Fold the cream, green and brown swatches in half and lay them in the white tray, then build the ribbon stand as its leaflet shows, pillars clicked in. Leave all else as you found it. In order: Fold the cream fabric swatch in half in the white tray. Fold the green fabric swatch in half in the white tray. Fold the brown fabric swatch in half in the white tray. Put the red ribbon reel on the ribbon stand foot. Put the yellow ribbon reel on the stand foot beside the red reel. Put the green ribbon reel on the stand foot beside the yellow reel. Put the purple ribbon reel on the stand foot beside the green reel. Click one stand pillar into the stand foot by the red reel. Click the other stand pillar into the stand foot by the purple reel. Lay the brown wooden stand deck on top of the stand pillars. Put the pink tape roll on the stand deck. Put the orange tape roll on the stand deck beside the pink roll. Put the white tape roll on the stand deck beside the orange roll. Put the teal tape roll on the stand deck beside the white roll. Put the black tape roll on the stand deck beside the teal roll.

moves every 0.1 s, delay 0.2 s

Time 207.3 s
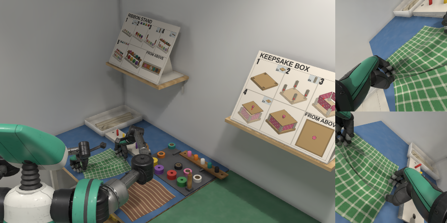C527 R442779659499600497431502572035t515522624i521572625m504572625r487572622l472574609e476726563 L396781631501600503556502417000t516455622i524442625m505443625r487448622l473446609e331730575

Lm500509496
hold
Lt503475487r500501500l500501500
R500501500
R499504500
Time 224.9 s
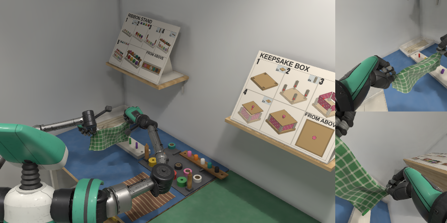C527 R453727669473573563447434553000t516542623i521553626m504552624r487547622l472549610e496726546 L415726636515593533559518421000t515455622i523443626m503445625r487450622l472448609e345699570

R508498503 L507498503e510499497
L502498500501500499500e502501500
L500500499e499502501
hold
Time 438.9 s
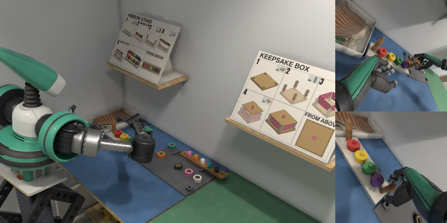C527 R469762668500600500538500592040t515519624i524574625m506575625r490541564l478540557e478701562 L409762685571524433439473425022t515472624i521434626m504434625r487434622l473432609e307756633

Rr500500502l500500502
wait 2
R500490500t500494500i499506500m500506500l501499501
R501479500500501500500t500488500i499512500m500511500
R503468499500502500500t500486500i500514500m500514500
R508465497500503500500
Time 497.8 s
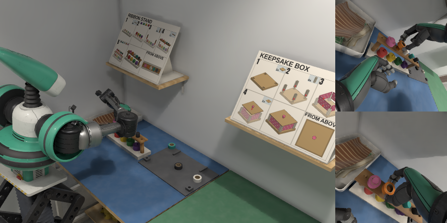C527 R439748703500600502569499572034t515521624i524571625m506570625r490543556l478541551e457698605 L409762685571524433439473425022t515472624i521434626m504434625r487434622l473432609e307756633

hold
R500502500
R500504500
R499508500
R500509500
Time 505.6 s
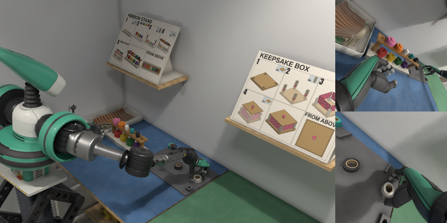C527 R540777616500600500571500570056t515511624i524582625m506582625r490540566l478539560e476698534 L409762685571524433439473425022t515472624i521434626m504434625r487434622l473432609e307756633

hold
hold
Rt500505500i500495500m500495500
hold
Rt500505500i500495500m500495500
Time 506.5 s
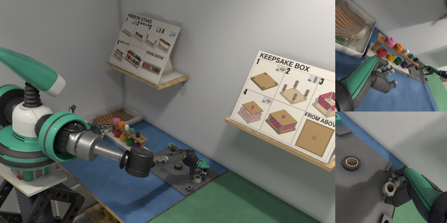C527 R540778616500600500571500570041t515518625i524574625m506574625r490540566l478539560e476698535 L409762685571524433439473425022t515472624i521434626m504434625r487434622l473432609e307756633

Rt500504500i500495500m500495500
Rt500501500i499500500m500499500
Rt500508499i499498500m500498499r500501499l501500499
Rt501515497i499495499m500495498r500500497l501500497
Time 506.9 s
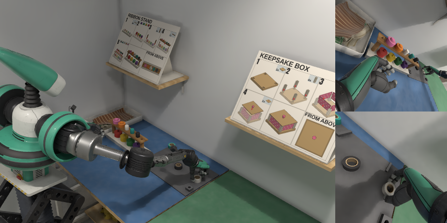C527 R540778616500600500571500570037t515519625i524571626m506571626r490540566l478539560e476698535 L409762685571524433439473425022t515472624i521434626m504434625r487434622l473432609e307756633

Rt501519496i499492498m500492497
Rt501517496i499491498r500500497l501500497
Rt501518496i499490498m500490497r500500497l501500497
Rr500500497
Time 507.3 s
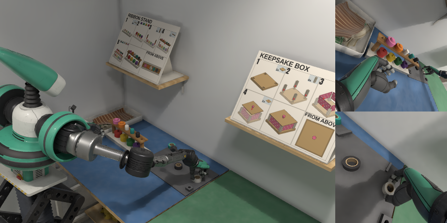C527 R540778616500600500571500570035t515521624i523571625m506571625r490540563l479539557e476698535 L409762685571524433439473425022t515472624i521434626m504434625r487434622l473432609e307756633

Rr500500497l500500498
Rr500500497l500500498
R499498500
R499489500
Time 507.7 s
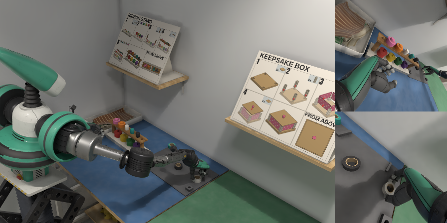C527 R540778616500600500571500570035t515521624i524571625m507571625r491540559l479539554e476698535 L409762685571524433439473425022t515472624i521434626m504434625r487434622l473432609e307756633

R498479501r499501498l500501499
R490472508
R479471515500499500500
R470474522r500501499l500501499
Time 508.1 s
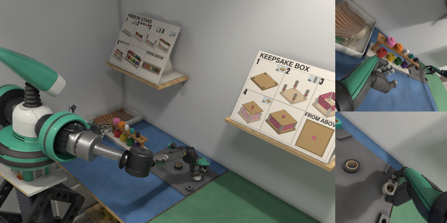C527 R538772617500600500572500570035t515521624i524571625m507571625r490540557l479540552e476696532 L409762685571524433439473425022t515472624i521434626m504434625r487434622l473432609e307756633

R464477527500499501500
R461480529500499501500
R461480529r500502499l500501499e503495508
R461480528500499500500
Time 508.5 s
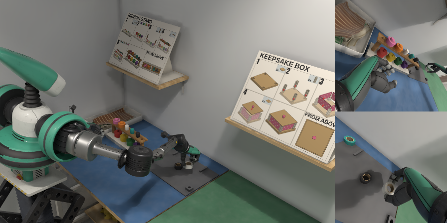C527 R525762627500600500571500571035t515521624i524571625m507571625r490541557l478541551e476694532 L409762685571524433439473425022t515472624i521434626m504434625r487434622l473432609e307756633

R461480529
R460481528500499501500
R461481529500498501500
R461481528
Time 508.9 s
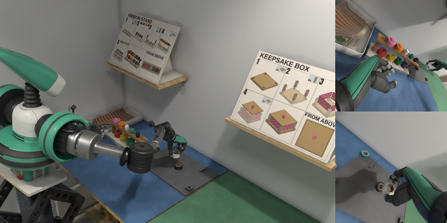C527 R509754638500600501570499571035t515521624i524571625m507571625r490543556l478542550e477693536 L409762685571524433439473425022t515472624i521434626m504434625r487434622l473432609e307756633

R461481529
R461482529e504497527
R461485529499499501500
R460489530
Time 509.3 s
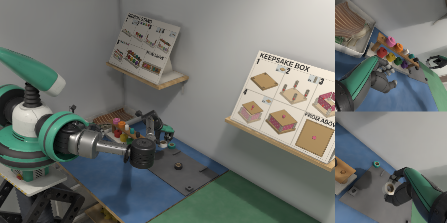C527 R494746650500600501569499572035t515521624i524571625m507571625r490543556l478542550e479693545 L409762685571524433439473425022t515472624i521434626m504434625r487434622l473432609e307756633

R460492532
R460494533
R460495533e495501540
R461497534e493499541
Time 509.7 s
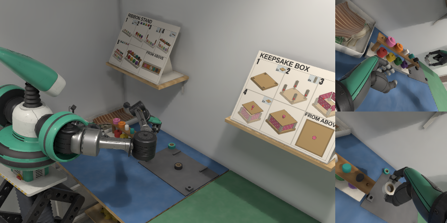C527 R478743663500600500569500573035t515521624i524571625m507571625r490543556l478542550e479694560 L409762685571524433439473425022t515472624i521434626m504434625r487434622l473432609e307756633

R463499536
R465500537
R464500537
R464500537
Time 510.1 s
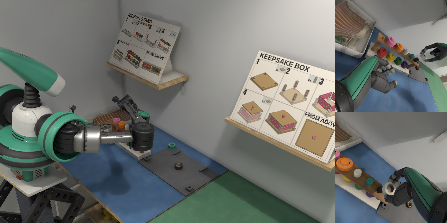C527 R462742677500600500569500573035t515521624i524571625m507571625r490543556l478542550e475694578 L409762685571524433439473425022t515472624i521434626m504434625r487434622l473432609e307756633

R465501536e478500540
R473505528
R481508519
R491508509
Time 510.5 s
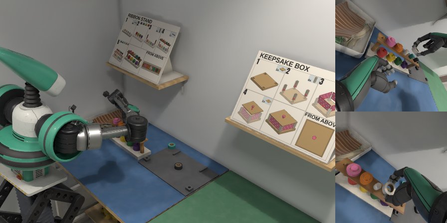C527 R449743691501600499569500573035t515521624i524571625m507571625r490543556l478542550e467695594 L409762685571524433439473425022t515472624i521434626m504434625r487434622l473432609e307756633

hold
hold
hold
hold
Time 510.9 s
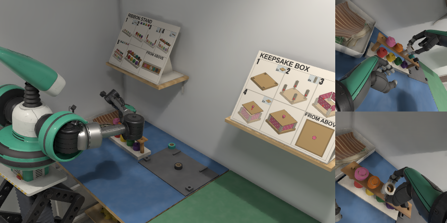C527 R447745694501600500569500573035t515521624i524571625m507571625r490543556l478542550e465696596 L409762685571524433439473425022t515472624i521434626m504434625r487434622l473432609e307756633

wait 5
R499501500
R499503500501500501500
R499504500
R500504500
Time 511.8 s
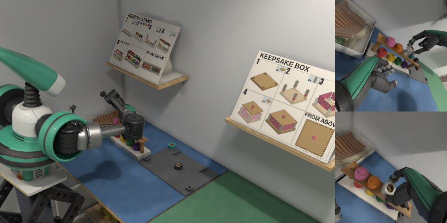C527 R447745694501600500569500573035t515521624i524571625m507571625r490543556l478542550e465696596 L409762685571524433439473425022t515472624i521434626m504434625r487434622l473432609e307756633

R500504500
R499504500
R499504500
R500504500
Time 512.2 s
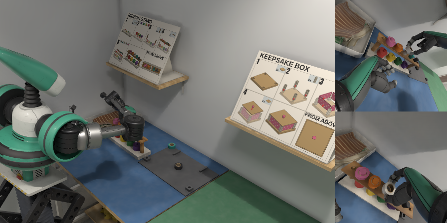C527 R447747694500600501569500573035t515521624i524571625m507571625r490543556l478542550e465697596 L409762685571524433439473425022t515472624i521434626m504434625r487434622l473432609e307756633

hold
hold
hold
R500501500
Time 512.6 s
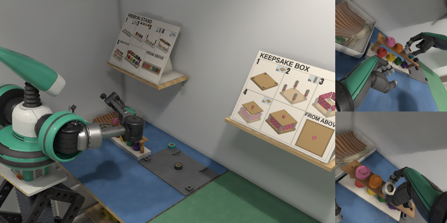C527 R447748694500600501569500573035t515521624i524571625m507571625r490543556l478542550e465698596 L409762685571524433439473425022t515472624i521434626m504434625r487434622l473432609e307756633

R500504500
R499508500
R500509500
R500508499
R500506499
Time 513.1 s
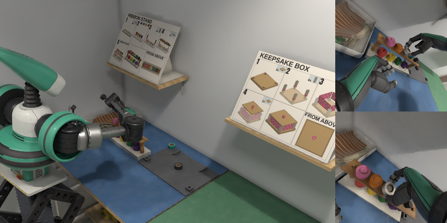C527 R446750694500600501569500573035t515521624i524571625m507571625r490543556l478542550e464699596 L409762685571524433439473425022t515472624i521434626m504434625r487434622l473432609e307756633

hold
R500501500
hold
hold
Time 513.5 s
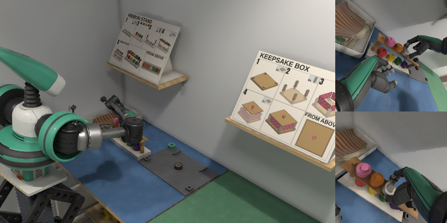C527 R447752694500600501569500573035t515521624i524571625m507571625r490543556l478542550e464700596 L409762685571524433439473425022t515472624i521434626m504434625r487434622l473432609e307756633

Rt501509498i500495499m499495499
R500500500t501500500i500499500m500499500
Rt500499500i500501500m500501500
Rt500499500i500502500m500502500
Rt500499500i500503500m500503500
Rt500498500i500503500m500503500
